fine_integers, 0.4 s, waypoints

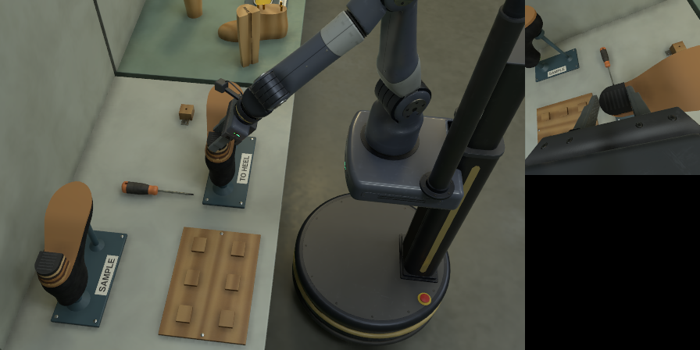R 513 175 1043, 60 0 -80, 0 -100 -1, 51. Base. Camera 291 1037 2067, 7 -60 -80, -99 -13 0
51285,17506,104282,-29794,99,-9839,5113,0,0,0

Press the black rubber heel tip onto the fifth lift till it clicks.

51179,17431,103287,-29907,106,-9593,3845,0,-1,1
